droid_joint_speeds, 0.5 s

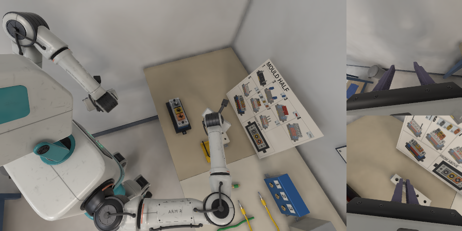R joints 94 50 -99 91 -111 60 48, 641 -284 961, 54 1 -84, 1 -100 0, 11. L joints 142 9 -123 128 -53 95 162, 274 227 1066, 1 73 -69, 96 -21 -20, 67. Torso joints 373. Base. Camera 205 -334 1780, 32 27 -91, 67 -75 1

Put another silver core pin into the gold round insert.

[0.09, 0.01, 0.06, 0.01, 0.09, 0.12, -0.06, 1.00, 0.00, 0.00, 0.00, 0.00, 0.00, 0.00, 0.00, 0.48, 0.000, 0.000, 0.000, 0.000]
